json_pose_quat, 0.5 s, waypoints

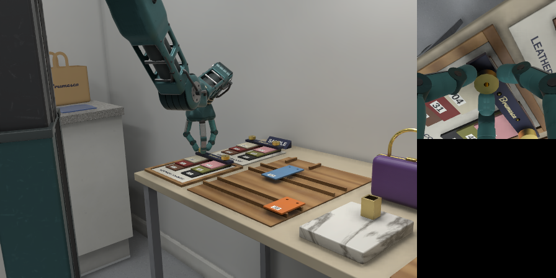R 331 412 843, 1 0 -100, 78 -63 1, 25, tips 0 -20 152, 18 11 152, -18 10 152. Base. Camera 4 -830 1193, 26 93 -24, 96 -28 -4
{"arm": {"position": [0.331, 0.412, 0.843], "rotation": [0.002, 0.903, 0.430, 0.002], "gripper": 0.025, "thumb": [0.000, -0.020, 0.152], "index": [0.018, 0.011, 0.152], "middle": [-0.018, 0.010, 0.152]}, "base": [0.000, 0.000, 0.000]}

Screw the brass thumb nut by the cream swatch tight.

{"arm": {"position": [0.332, 0.413, 0.842], "rotation": [0.001, 0.862, 0.506, -0.001], "gripper": 0.006, "thumb": [0.000, -0.014, 0.149], "index": [0.010, 0.005, 0.149], "middle": [-0.008, 0.005, 0.147]}}
